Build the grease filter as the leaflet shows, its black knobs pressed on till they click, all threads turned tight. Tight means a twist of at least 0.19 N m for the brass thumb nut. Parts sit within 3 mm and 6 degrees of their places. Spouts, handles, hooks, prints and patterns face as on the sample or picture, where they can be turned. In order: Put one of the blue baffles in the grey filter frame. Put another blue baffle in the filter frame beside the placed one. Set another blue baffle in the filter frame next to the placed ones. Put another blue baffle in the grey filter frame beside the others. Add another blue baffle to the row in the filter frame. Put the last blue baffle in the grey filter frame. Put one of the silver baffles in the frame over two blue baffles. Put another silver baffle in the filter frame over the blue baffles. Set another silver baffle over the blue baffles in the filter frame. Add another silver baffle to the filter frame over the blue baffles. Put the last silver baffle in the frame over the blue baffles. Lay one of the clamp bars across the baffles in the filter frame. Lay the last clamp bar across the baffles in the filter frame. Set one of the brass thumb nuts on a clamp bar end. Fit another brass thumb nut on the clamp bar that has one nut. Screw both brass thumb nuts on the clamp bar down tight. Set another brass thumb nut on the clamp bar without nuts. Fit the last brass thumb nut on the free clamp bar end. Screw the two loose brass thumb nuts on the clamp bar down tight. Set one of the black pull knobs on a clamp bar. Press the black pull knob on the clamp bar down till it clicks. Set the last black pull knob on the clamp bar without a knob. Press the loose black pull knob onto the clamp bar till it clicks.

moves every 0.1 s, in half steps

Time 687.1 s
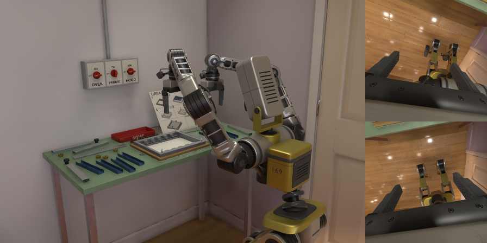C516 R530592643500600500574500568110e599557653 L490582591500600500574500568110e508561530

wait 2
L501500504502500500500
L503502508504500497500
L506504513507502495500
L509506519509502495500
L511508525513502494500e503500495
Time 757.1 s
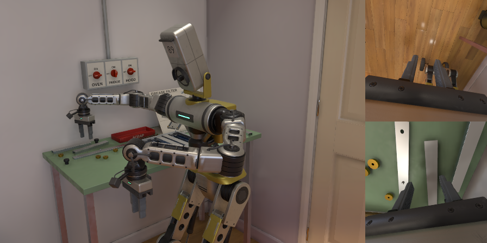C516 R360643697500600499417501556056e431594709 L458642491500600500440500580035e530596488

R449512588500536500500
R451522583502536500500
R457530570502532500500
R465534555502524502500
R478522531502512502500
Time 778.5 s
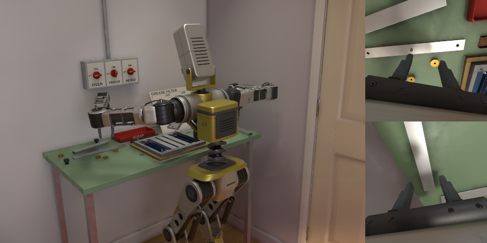C516 R576649783500600500412500453055e619591726 L389642693501600500595500533056e399595623

L457500496500538502500
L457500498500538500500
L457500498500536500500
L455500498500536500500
L455500496500536500500
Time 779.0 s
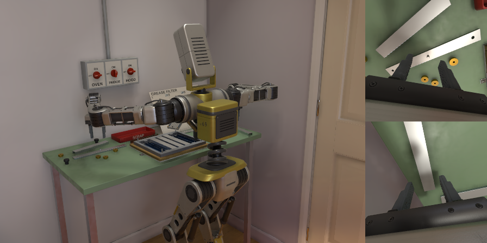C516 R576649783500600500412500453055e619591726 L376642692500600500600500496056e400595624

L457500496500538500500
L457500498500538502500
L455500498500536502500
L455502498500536500500
L455506498500536500500
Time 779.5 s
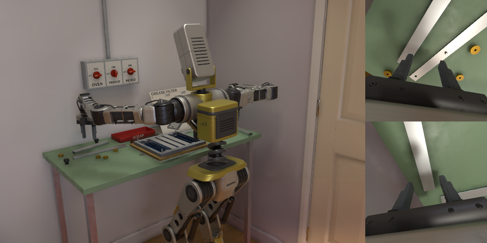C516 R576649783500600500412500453055e619591726 L364642692500600500593499463056e400594629

L457512498500538500500
L457520498500538500500
L457526498500536502500
L463526497500530502500
L469522498500524500500
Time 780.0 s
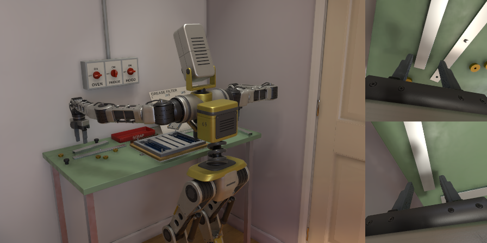C516 R576649783500600500412500453055e619591726 L354648691500600500577500437056e403594638

L484514498500514500500
L494504501
hold
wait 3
R502500500
hold
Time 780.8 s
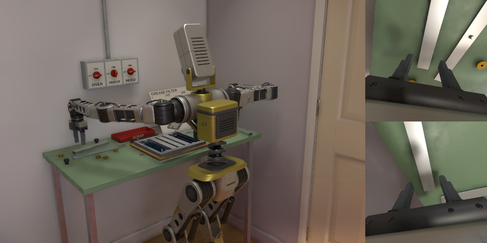C516 R576649783500600500412500453055e619591726 L352649691500600500575500434056e405594641

hold
hold
L500522498
L500544498
L500550498
L500540502
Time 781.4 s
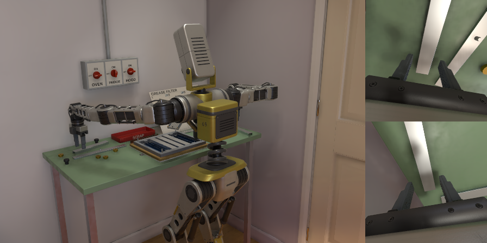C516 R576649783500600500412500453055e619591725 L352655690500600500575500434056e405597641

L500528502
L500520500
hold
L498502500
hold
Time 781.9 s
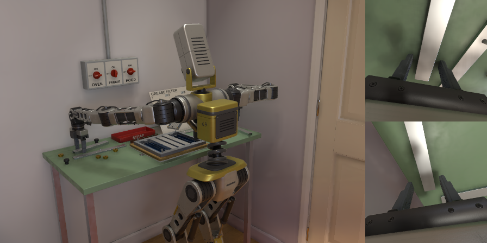C516 R576649783500600500412500453055e619591725 L352661690500600500575500434056e406599643

L500500500500500500460
L500500500500500500460
L500500500500500500460
L500500500500500500469
hold
hold
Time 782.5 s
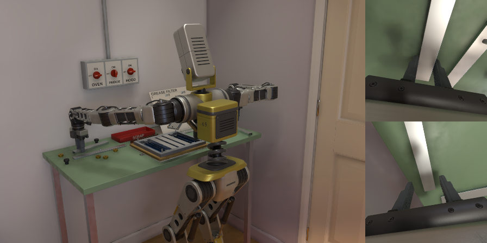C516 R576649783500600500412500453055e619591725 L352661690500600500575500434031e406599643

L500484500
L500454500
L508426501502504500500e484466468
L527412502502512500500e476462457
L545428504500524498500e481472452
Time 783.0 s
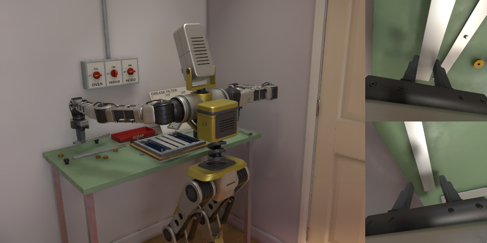C516 R576649783500600500412500453055e619591725 L354647691500600500572500431031e403594637

L561460506500532498500e484490454
L572488506502536498500e486504454
L573498506501538496500e491504461
L573500506501540496500
L574500508501540496500
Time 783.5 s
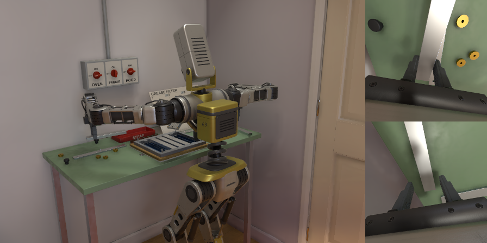C516 R576650783500600500412500453055e619592725 L374642693501600501542500409031e400593626

L574500508502540498500
L573502506500538498500
L573500506499538496500
L574498508499538496500
L574498508502538498500
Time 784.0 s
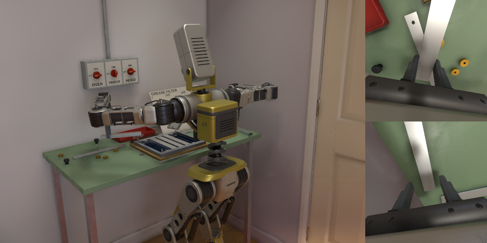C516 R576649783500600500412500453055e619591725 L394642695503600500508500400031e399595623

L573500506502540498500
L573500506499540496500
L573500506499538496500
L574500508499538496500
L573500506500538498500e505498524
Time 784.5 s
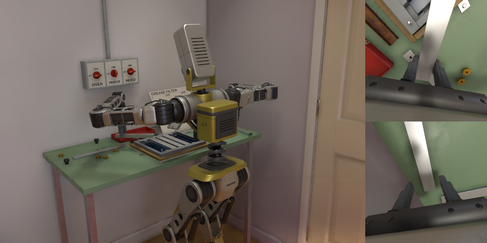C516 R576649783500600500412500453055e619592725 L413642696505600499472500404031e400596626

L573500506500538498500e505496525
L572498506500538498500e505496525
L572500506497540496500
L572500506498538498500
L573506506498538498500
